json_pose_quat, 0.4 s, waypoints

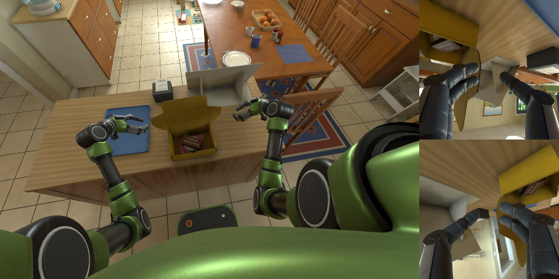R 568 -255 990, 36 64 -68, -83 55 8, 32, tips 0 -25 145, 12 24 147, -12 24 147. L 594 213 995, 31 -69 -65, 90 43 -2, 32, tips 0 25 146, 12 -24 146, -12 -24 146. Base. Head -12 61. Camera 97 -13 1640, 47 -10 -88, -20 -98 0
{"right": {"position": [0.568, -0.255, 0.990], "rotation": [0.334, -0.419, 0.814, 0.224], "gripper": 0.032, "thumb": [0.000, -0.025, 0.145], "index": [0.012, 0.024, 0.147], "middle": [-0.012, 0.024, 0.147]}, "left": {"position": [0.594, 0.213, 0.995], "rotation": [0.347, 0.481, 0.771, -0.232], "gripper": 0.032, "thumb": [0.000, 0.025, 0.146], "index": [0.012, -0.024, 0.146], "middle": [-0.012, -0.024, 0.146]}, "base": [0.000, 0.000, 0.000], "head": [-0.206, 1.069]}

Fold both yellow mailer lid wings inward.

{"right": {"position": [0.598, -0.219, 0.995], "rotation": [0.349, -0.483, 0.768, 0.233], "index": [0.012, 0.024, 0.146], "middle": [-0.012, 0.024, 0.146]}, "left": {"rotation": [0.344, 0.482, 0.771, -0.234], "thumb": [0.000, 0.025, 0.145], "middle": [-0.012, -0.023, 0.146]}, "head": [-0.209, 1.069]}
